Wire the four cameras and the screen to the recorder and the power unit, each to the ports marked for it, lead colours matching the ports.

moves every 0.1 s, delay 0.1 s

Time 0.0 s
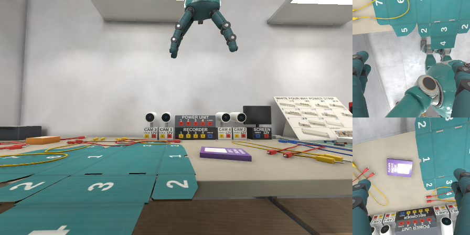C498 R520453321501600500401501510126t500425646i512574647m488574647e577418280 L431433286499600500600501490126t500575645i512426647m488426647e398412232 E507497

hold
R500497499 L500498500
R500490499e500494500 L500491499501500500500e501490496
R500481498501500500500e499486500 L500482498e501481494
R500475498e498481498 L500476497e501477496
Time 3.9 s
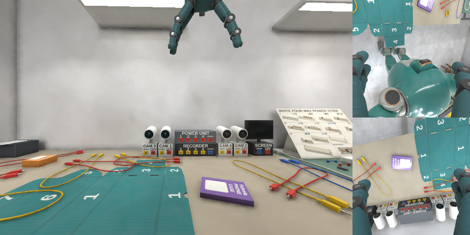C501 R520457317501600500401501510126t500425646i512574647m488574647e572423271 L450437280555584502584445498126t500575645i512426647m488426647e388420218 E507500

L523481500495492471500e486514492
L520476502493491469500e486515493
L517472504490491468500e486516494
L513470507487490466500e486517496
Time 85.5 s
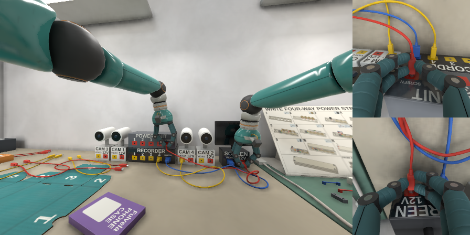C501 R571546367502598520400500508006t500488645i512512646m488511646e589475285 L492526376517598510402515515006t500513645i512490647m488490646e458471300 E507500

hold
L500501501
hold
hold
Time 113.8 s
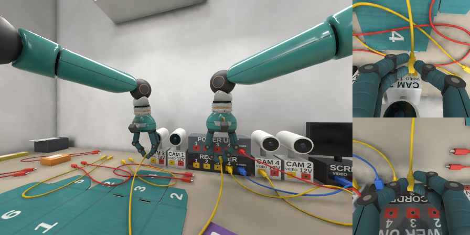C501 R539535345503599514402500518006t500487645i512511646m488510646e588462284 L475534361505598519403500524006t500512645i512489646m488489646e421465297 E507500

R501520506 L502518509
R501514503 L501512506
R500508501
L501502501
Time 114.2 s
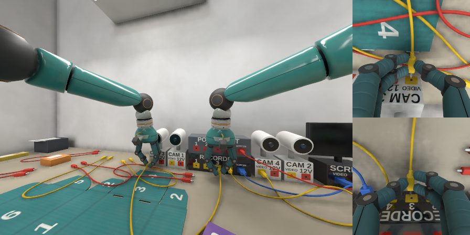C501 R540546348503599514402500518006t500487645i512511646m488510646e585468285 L475544366505598520403500524006t500512645i512489646m488489646e426472298 E507500

R500499500
hold
hold
R500500502 L500499501
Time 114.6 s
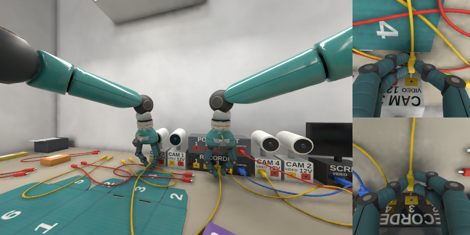C501 R540546348503599515402500518006t500487645i512511646m488510646e585468285 L476544366505598520403500524006t500512645i512489646m488489646e426472298 E507500

R501500505 L500499503
R501500505 L501499504501500499500t500482492i500516493m500516493
R501499505500500501500 L501499504
R500499506 L500499504
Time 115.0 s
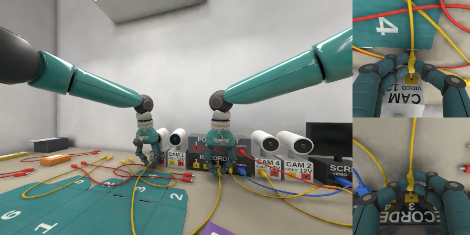C501 R540546350502599515402500518006t500487645i512511646m488510646e584469285 L476543368506598521403500524006t500513645i512489646m488489646e426472298 E507500

R501500506 L501500505
R501500505 L501500505
R501499505 L502499505
R502499506 L502498506
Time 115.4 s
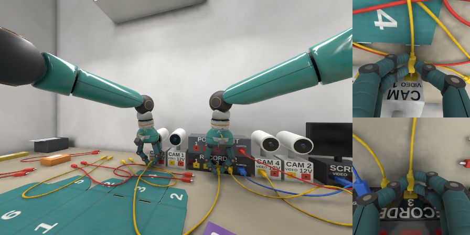C501 R540545353502599514402500518006t500487645i512511646m488510646e583470286 L476543369505598520403500524006t500513645i512489646m488490646e429473299 E507500

R503499507 L502497507
R503499507 L502497508
hold
hold
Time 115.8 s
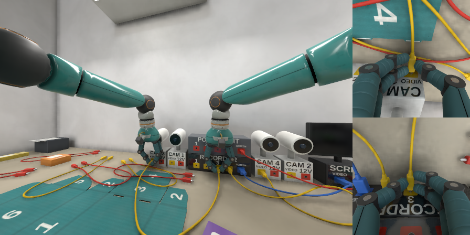C501 R541545354502599514402499518006t500487645i512511646m488510646e582470287 L477543371505598520403500524006t500513645i512489646m488489646e431473300 E507500

R500501501500500500500 L500500501500500500500
hold
hold
R501500501
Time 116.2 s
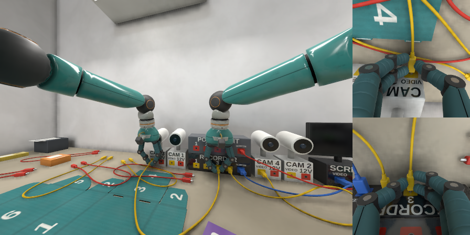C501 R540545354502599514402499518006t500487645i512511646m488510646e582470286 L476543371505598519403500524006t500513645i512489646m488489646e430473299 E507500

hold
hold
R501500501501500499500t500511496i500491497m500491497 L501499501501500500500t500489495i500509496m500509496
Rt500501500i500499500m500499500 Lt500499500i500501500m500501500
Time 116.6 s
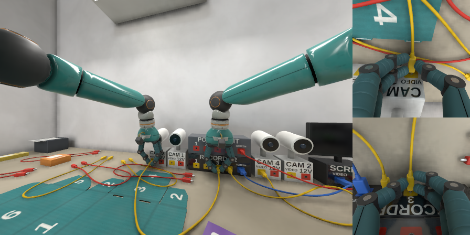C501 R540545354502599514402500518006t500487645i512511646m488510646e582470286 L476543371505598520403500524007t500513645i512489646m488489646e430473299 E507500

R501500501501501500500t500499500i500501500m500501500 L501499501502500499500t500501500i500499500m500499500
R501500501502501500500t500498500i500503500m500502500 L500500501t500502500i500497500m500497500
R501502500503502499500t500497499i500503499m500503499 L499501500501499500500t500503500i500496500m500496500
R501503498504503499500t500497499i500503499m500503499 L499502498501499500500t500503500
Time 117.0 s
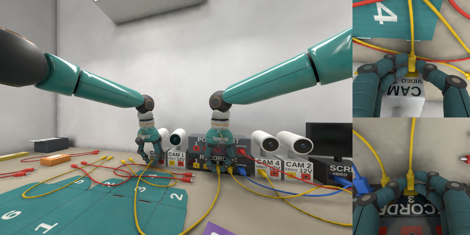C501 R541545354503599516402500519011t500485645i512513646m488512647e582470286 L476543371506597522403500524011t500515645i512487646m488487647e429473299 E507500

R501503497506504498500i500502500 L498502497502500500500i500497500m500496500
R501502497506504498500t500499500m500502500 L498502497503500500500
R500501497504502499500 Lt500501500i500498500
hold
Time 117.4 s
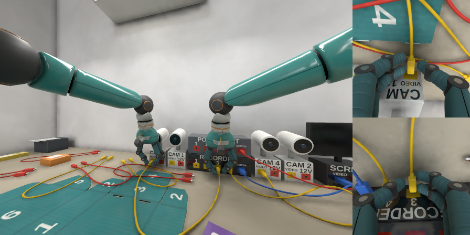C501 R541547353506597524403500524016t500482645i512516646m488516646e586468285 L476544370506597525403500524018t500518646i512484646m488483647e426473298 E507500

hold
Rm500499500 L499500500
R500500500t500503501i500497501m500497501 Lt500495500i500504500m500505500
R500500499499500500500i500496501m500496501 L499500500499500500500
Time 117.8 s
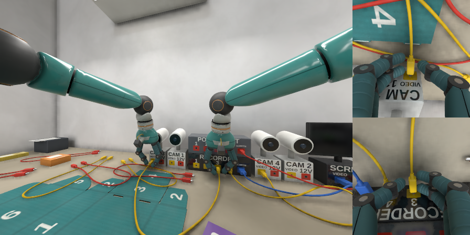C501 R541546353506597525403500524016t500483645i512516646m488516646e586468285 L476544370506597525403500524018t500518646i512483646m488483647e426473298 E507500

R500500499498499501500t500504500i500496500m500501500 L499500499498499500500t500495500i500504500m500505500
Rt500505500i500494500 Lt500495500i500505500m500501500
Rt500505500i500494499m500501499 L500500500499500500500t500495500
R500499500499500500500t500505500i500499500 L500500500499501500500t500499500i500505500
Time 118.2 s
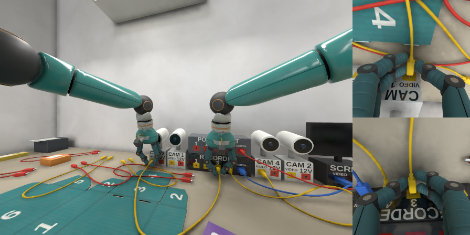C501 R541546352505597523403500523010t500487646i512512648m488516647e586469285 L475544369506597523403500523009t500512646i512488647m488485647e427473298 E507500

R500499501498501500500t500505497i500494497m500495498 L500500501499501500500t500494497i500504498m500507497
R500500503t500516491i500485493m500486495 L500500503t500482491i500513494m500516494
R501500504t500526484i500476488m500478491 L501500505t500472483i500521489m500523489
R503499508t500528483i500475487m500478490 L502499508t500471482i500523488m500525488
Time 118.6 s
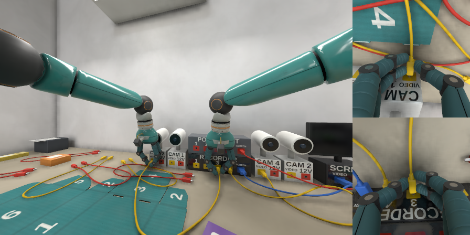C501 R541546353505598521403500524006t500490644i512511647m488513646e584469286 L476544370506598521403501524005t500510645i512489646m488487646e428474299 E507500

R504499512i500475487 L503499511
R505499514 L503499514
R505499514 L503499515
R504500511 L503499515
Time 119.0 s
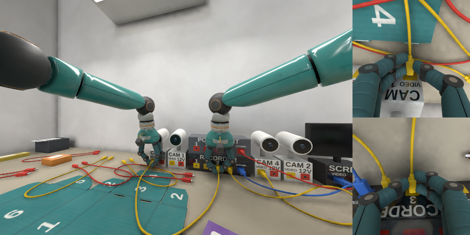C500 R541546355505598520403500523005t500490644i512511646m488513646e583471287 L476544372505598520403500524005t500509644i512488646m488487646e431475300 E507500

R504500511502501500500 L502499514
R503500508 L501500508
R503500504 L500500504
R502500502 L500500502
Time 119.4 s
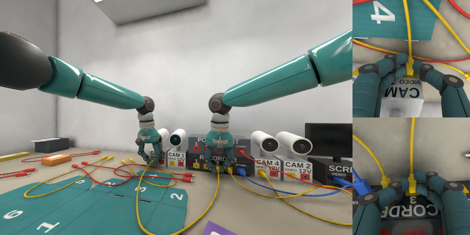C501 R541546355505598520403500524005t500490644i512511646m488513646e583471287 L476544372506598521403500524005t500509644i512489646m488487647e431475300 E507500

R502500501 L500500501
R502500501 L500500501
hold
R501500501
Ri500476488m500478489
Rt500521489i500482492m500483493 Li500522489
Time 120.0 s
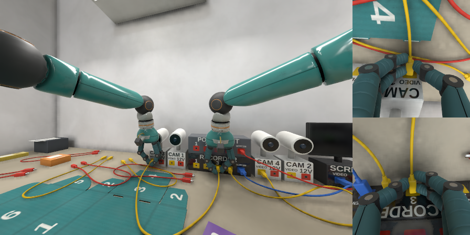C501 R541546354505598521403500524005t500490644i512511646m488513646e584470286 L476543371506597522403500524005t500509644i512489646m488487647e429474299 E507500

R501500500t500507497i500494498m500494498 L500500500t500481489i500516493m500518492
R501499499t500499500i500501500m500501500 L499499499t500497497i500503498m500505497
R499494496500501500500t500498500i500502500m500502500 L498494496500501500500t500509501i500494501m500496500
R497488492500503500500t500497500i500503500m500503500 L497487492500502500500t500510502i500492501m500495500
R490480487500508500500t500496500i500503500m500503500e499483499 L494479486499507500500t500510502i500492501m500495500
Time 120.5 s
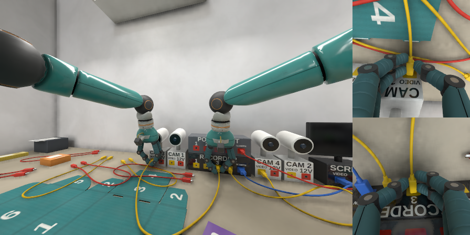C501 R541545353505598521403500525009t500488645i512513647m488516647e585469285 L476543370506597522403501525008t500512644i512488646m488486647e428473298 E507500

R484476483499514501500t500496500i500505500e494480500 L490475481498515500500t500505501i500496500
R477475479497522501500t500495501m500501500e488481501 L487474476498524501500t500501500m500499500e472482490
R470474477497530502500e481482502 L485474473497530501500e471483488
R468477477497533502500t500497501e478485503 L484478472496533501500e474489487
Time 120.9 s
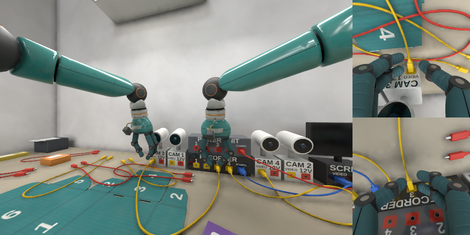C501 R535535346509598518411500545017t500484645i512517647m488518647e583461285 L472532362510598518411500546022t500520646i512481647m488481647e417466295 E507500

R468479478498534503500e477487502 L485480474497534501500e478491489
R470483480498534503500e478490502 L486484476497534501500e482493490
R470485481498535503500t500499500e478491501 L486485477497534502500
R470487482498535503500e479492500 L486486478497534502500
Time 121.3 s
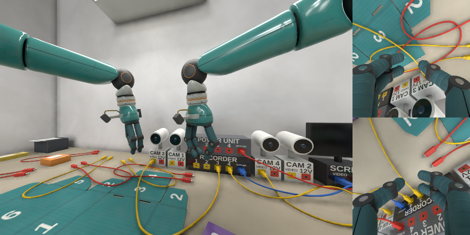C501 R519525335512599509450499587020t500481646i512518647m488518646e570454286 L465523349514599507450501587022t500520646i512481646m488481647e405461289 E507500

R470486483499534504500e480491500 L487486478498534502500
R471487483500534503500 L487488478499534503500
R473489483500533503500 L487489480499533503500
R477491486501528503500 L489491483499528503500
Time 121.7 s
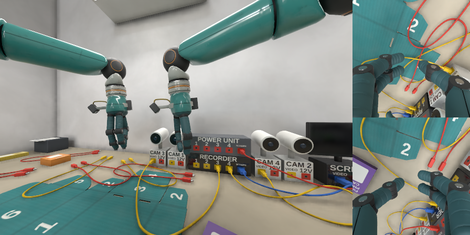C501 R506519326511599502500498600020t500480646i512518647m488518646e562450285 L459517338511599498500502600022t500520646i512481646m488481647e400459285 E507500

R483494490501520502500 L493495487499520502500
R491496495500511501500 L496497493500511501500
R497499499
hold
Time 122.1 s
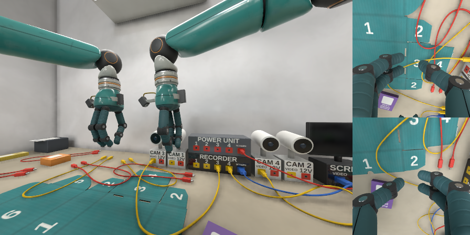C501 R500517323509600500525498597020t500480646i512518647m488518646e560449285 L456515334507600496525502597022t500520646i512481646m488481647e398459284 E507500

R501500500500500500500
R501500500
hold
B502495500
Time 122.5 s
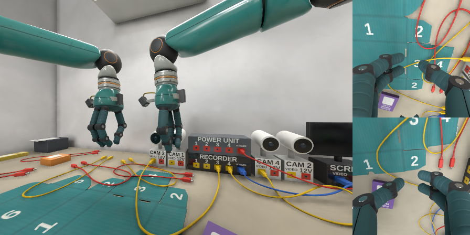C501 R500517323508600500526498597020t500480646i512518647m488518646e560449285 L456515334507600496525503597022t500520646i512481646m488481647e398459284 E507500

B506487500
B509480500
B509479500
B507483500
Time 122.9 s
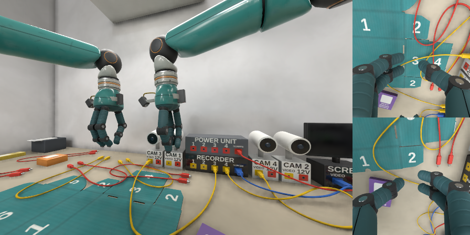C501 R500517323508600500526498597020t500480646i512518647m488518646e561449285 L456515334507600496525503597022t500520646i512481646m488481647e400459284 E507500

B504491500
hold
hold
hold
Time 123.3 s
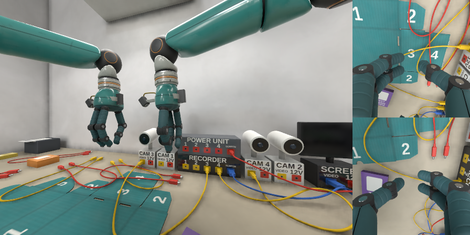C501 R500517323508600500526498597020t500480646i512518647m488518646e559449285 L456515334507600496525503597022t500520646i512481646m488481647e398459284 E507500

hold
hold
hold
R499500500
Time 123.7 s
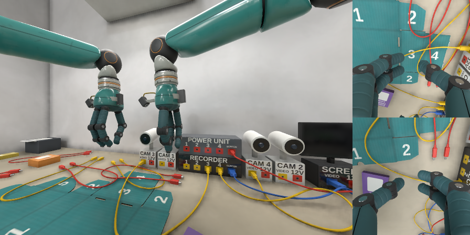C501 R500517323508600500526498597020t500480646i512518647m488518646e559449285 L456515334507600496525503597022t500520646i512481646m488481647e398459284 E507500

hold
hold
R501508508
R502518518
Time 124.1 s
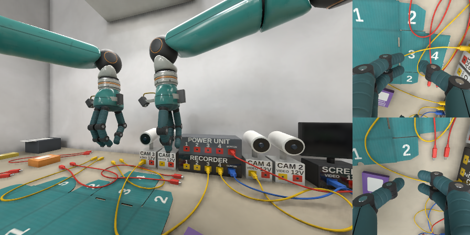C501 R500517323508600500526498597020t500480646i512518647m488518646e559451285 L456515334507600496525503597022t500520646i512481646m488481647e398459284 E507500

R502527524
R502532528501501500500
R502537527
R502539523
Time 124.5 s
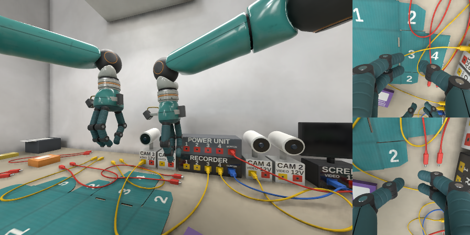C501 R501530334508600500527498596020t500480646i512518647m488518646e552462287 L456515334507600496525503597022t500520646i512481646m488481647e398459284 E507500

R501536517
R501531511
R500522506e493512499
R500516503e495507499
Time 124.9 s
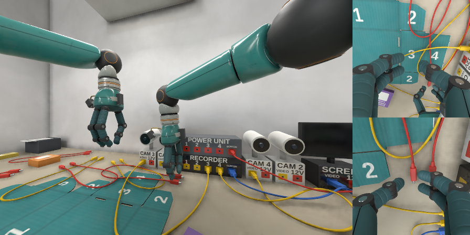C501 R502545340509600500527498596020t500480646i512518647m488518646e547472287 L456515334507600496525503597022t500520646i512481646m488481647e398459284 E507500

R500510501
R500506500
hold
R500502500
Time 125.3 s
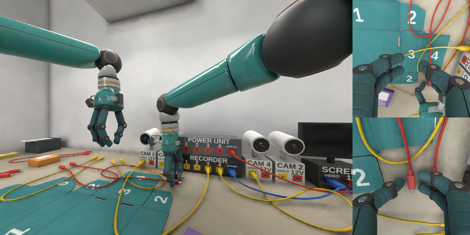C501 R501549341509600501526497596020t500481645i512518647m488518646e546474287 L456515334507600496525503597022t500520646i512481646m488481647e398459284 E507500

hold
hold
Rt500505500i500495500m500495500 Lt500508500i500492500m500492500
R499501500500499500500 Lt500516500i500483500m500483500
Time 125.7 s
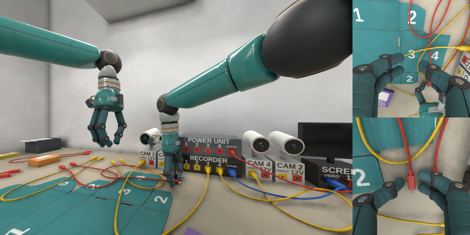C501 R501549341508600500526497596019t500481645i512518647m488517646e546474287 L456515334507600496525503597024t500521646i512480646m488480647e398459284 E507500

Ri500495500 Lt500517500i500483500m500483500
Rt500505500i500495500m500495500
Rt500504500i500495500m500495500 Li500495500
R500500500t500499500i500495500m500495500 L501500500
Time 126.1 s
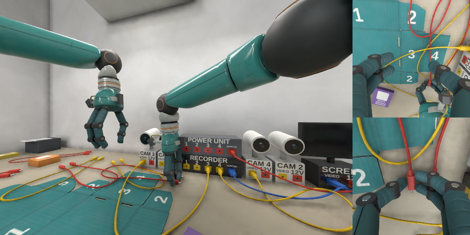C501 R501548341508600501525497597009t500486646i512513647m488512647e546474287 L456515334507600496525503597056t500537646i512464647m488464647e398459284 E507500

R500496500t500504498i500497498m500497498 L509500502
R500490499t500513494i500491496m500492496 L518500504
R503481497t500521490i500487494m500487494 L526500506
R506474494t500521489i500486493m500486493 L532500507
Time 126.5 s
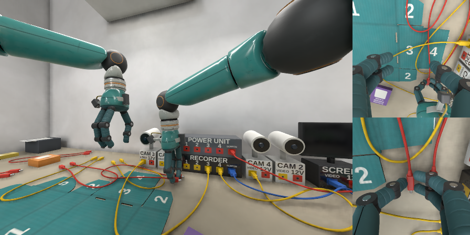C501 R502544340508600501526497597007t500487645i512511646m488511646e548471287 L463515335507600495525503597057t500538646i512464647m488464647e404459288 E507500

R515469485t500520490i500485493m500485493 L535500508500501500500
R524467475e545466499 L535500508
R530471468e550466494 L535500507e530498512
R533478464e551472490 L535500507
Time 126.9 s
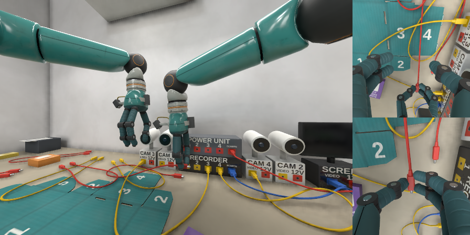C501 R511531331508600501525497597006t500488644i512511646m488511646e565457287 L478515339507600495526503597057t500538646i512464647m488464647e417460294 E507500

R535483463e549477487 L535500507
R536487462e548481484 L534502507
R536489463e545484482 L534500508501501500500
R535491464e542487480 L533500507
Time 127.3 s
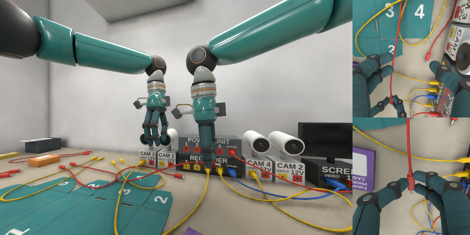C501 R525525317508600501526497597006t500488644i512511646m488511646e582450282 L492515342507600495526503597057t500538646i512464647m488464647e428460297 E507500

R530494469e534489481 L527501505
R522495477e524493485 L520499504
R511499488 L510501502
R503500496
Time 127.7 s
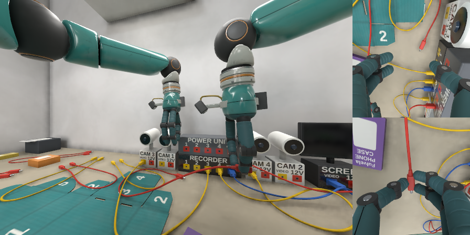C501 R537522305508600501526497597006t500488644i512511646m488511646e598445274 L503515345506600496527502596057t500538646i512464647m488464647e441461299 E507500

R500500500
hold
hold
hold
L500507501500504500500t500506500i500494500m500494500
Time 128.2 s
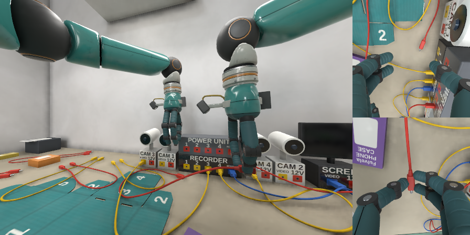C501 R537522305508600500526497597006t500488644i512511646m488511646e598445274 L503515345507600496527502596057t500538646i512464647m488464647e441461299 E507500

L501516502500507501500
L502525502501510501500
L502532501502512501500
L501538501502512502500
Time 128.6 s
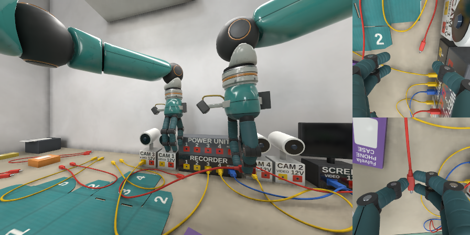C501 R537522305508600500526498597006t500488644i512511646m488511646e598445274 L503524345505600496538502592068t500543646i512459647m488458647e442467300 E507500

L501540501502511501500i500499500
L501536501501508501500
L500529500501505500500e502512501
L501522500
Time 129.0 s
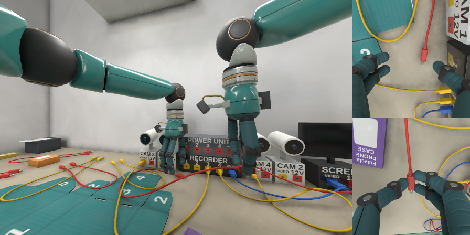C501 R537522305508600500526498597006t500488644i512511646m488511646e598445274 L504540346502600497551501586069t500543646i512458647m488458647e444475301 E507500

L500515500
L500509499
L500506500
hold
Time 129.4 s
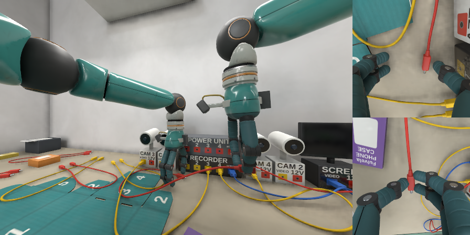C501 R537522305508600500526497597006t500488644i512511646m488511646e598445274 L504546346503600498552500585069t500544646i512458647m488458647e444477301 E507500

hold
hold
Lt500492500i500508500m500508500
Lt500488500i500512500m500512500
Lt500488500i500512500m500512500
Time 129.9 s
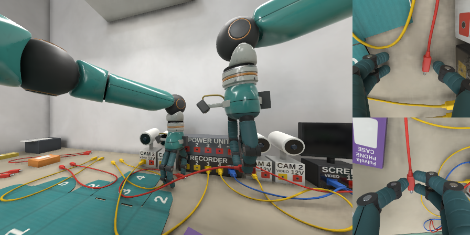C501 R537522305508600500526497597006t500488644i512511646m488511646e598445274 L504546346503600498552500586062t500540646i512461647m488461647e444477301 E507500

Lt500488500i500512500m500512500
Lt500488500i500512500m500512500
Lt500487500i500512500m500512500
Lt500497499i500502499m500502499
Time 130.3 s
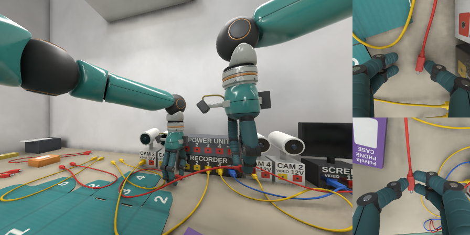C501 R537522305508600500526498597006t500488644i512511646m488511646e598445274 L504546346503600498552500586037t500527646i512474647m488474647e444477301 E507500

Lt500490497i500507498m500508498
Lt500498499i500501499m500502499
Lt500490497i500508498m500508498
Lt500486495i500511497m500511497
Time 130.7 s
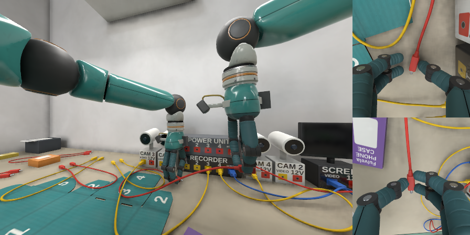C501 R537522305508600500526498597006t500488644i512511646m488511646e598445274 L504546346503600498552500586019t500518644i512481645m488482646e444477301 E507500

Lt500502501i500498501m500499501
Lt500498500i500502500m500503500
Lt500491497i500507498m500508498
Lt500485494i500512496m500512496
